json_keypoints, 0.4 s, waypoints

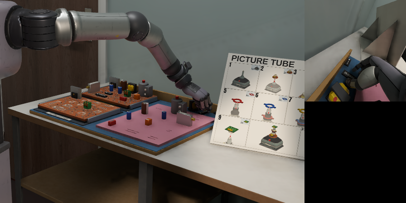R 555 -525 37, 38 -17 -91, -42 -91 -1, 14, tips 13 21 104, 13 58 105, 6 36 62, -8 34 55. Base. Camera -1088 -855 550, 91 29 -28, 31 -95 3
{"arm": {"points": [509.1, -504.9, 145.5, 562.1, -509.9, 36.6, 547.7, -540.9, 36.4], "thumb": [12.7, 20.7, 104.5], "index": [12.7, 58.5, 105.0], "middle": [5.7, 36.3, 61.8], "ring": [-8.4, 34.0, 55.2]}, "base": [0.0, 0.0, 0.000]}

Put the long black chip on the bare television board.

{"arm": {"points": [509.8, -503.6, 136.9, 562.7, -509.2, 28.0, 548.2, -540.2, 28.0], "thumb": [12.9, 20.9, 104.4], "index": [12.3, 58.6, 104.8], "middle": [5.7, 36.4, 62.0], "ring": [-8.5, 34.0, 55.3]}, "base": [-0.2, 0.1, 0.000]}
